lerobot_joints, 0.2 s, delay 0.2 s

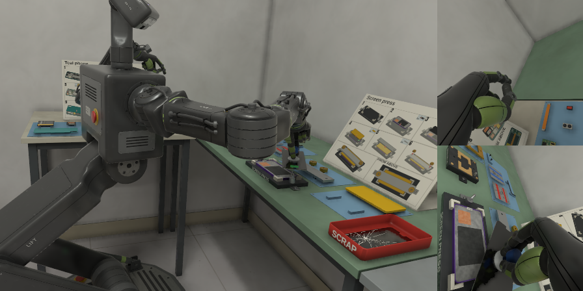R joints 119 85 -114 119 91 -44 -10, 456 -307 95, 27 -2 -96, 72 67 19, 4, tips 16 36 124, 23 55 125, 6 56 125, -10 43 56, -22 42 51. L joints 1 69 56 134 62 -108 36, 326 468 231, 31 15 -94, -85 -39 -34, 0, tips 33 -78 94, 29 -110 121, 5 -40 64, -10 -37 59, -22 -38 55. Torso joints 233. Base. Camera -331 -1019 403, 55 78 -28, 83 -55 8
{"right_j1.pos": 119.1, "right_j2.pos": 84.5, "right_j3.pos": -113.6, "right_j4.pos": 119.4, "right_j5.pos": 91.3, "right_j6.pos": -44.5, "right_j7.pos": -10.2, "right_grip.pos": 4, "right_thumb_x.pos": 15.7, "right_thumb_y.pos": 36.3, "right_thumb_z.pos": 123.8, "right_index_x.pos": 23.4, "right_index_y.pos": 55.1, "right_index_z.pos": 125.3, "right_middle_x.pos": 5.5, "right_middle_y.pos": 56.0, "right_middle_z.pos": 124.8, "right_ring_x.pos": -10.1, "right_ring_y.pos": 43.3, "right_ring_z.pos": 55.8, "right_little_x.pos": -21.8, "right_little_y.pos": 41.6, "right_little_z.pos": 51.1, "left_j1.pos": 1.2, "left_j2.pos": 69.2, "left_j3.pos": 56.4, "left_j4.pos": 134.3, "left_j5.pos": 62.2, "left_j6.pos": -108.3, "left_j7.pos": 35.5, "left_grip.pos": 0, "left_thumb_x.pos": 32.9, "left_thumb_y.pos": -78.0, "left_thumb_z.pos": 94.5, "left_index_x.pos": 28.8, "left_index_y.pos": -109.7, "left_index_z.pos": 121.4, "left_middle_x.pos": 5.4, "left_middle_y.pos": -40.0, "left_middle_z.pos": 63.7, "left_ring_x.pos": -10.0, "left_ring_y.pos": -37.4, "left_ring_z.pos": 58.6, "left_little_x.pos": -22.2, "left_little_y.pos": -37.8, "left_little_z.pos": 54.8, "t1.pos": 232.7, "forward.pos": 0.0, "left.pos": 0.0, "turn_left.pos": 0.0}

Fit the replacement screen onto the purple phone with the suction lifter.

{"right_j1.pos": 121.5, "right_j2.pos": 75.7, "right_j3.pos": -119.2, "right_j4.pos": 109.7, "right_j5.pos": 119.4, "right_j6.pos": -48.7, "right_j7.pos": -47.8, "right_grip.pos": 0, "right_thumb_x.pos": 16.1, "right_thumb_y.pos": 53.3, "right_thumb_z.pos": 117.7, "right_index_x.pos": 22.1, "right_index_y.pos": 47.9, "right_index_z.pos": 122.1, "right_middle_x.pos": 5.3, "right_middle_y.pos": 45.0, "right_middle_z.pos": 118.9, "right_ring_x.pos": -10.2, "right_ring_y.pos": 43.6, "right_ring_z.pos": 55.6, "right_little_x.pos": -21.4, "right_little_y.pos": 41.6, "right_little_z.pos": 51.2, "left_j1.pos": 1.3, "left_j2.pos": 69.5, "left_j3.pos": 56.4, "left_j4.pos": 134.1, "left_j5.pos": 62.4, "left_j6.pos": -108.3, "left_j7.pos": 35.6, "left_grip.pos": 0, "left_thumb_x.pos": 33.2, "left_thumb_y.pos": -77.8, "left_thumb_z.pos": 95.1, "left_index_x.pos": 28.8, "left_index_y.pos": -109.6, "left_index_z.pos": 121.2, "left_middle_x.pos": 5.4, "left_middle_y.pos": -39.9, "left_middle_z.pos": 63.7, "left_ring_x.pos": -10.0, "left_ring_y.pos": -37.4, "left_ring_z.pos": 58.5, "left_little_x.pos": -22.0, "left_little_y.pos": -37.9, "left_little_z.pos": 54.8, "t1.pos": 231.5, "forward.pos": 0.0, "left.pos": -0.1, "turn_left.pos": 0.0}
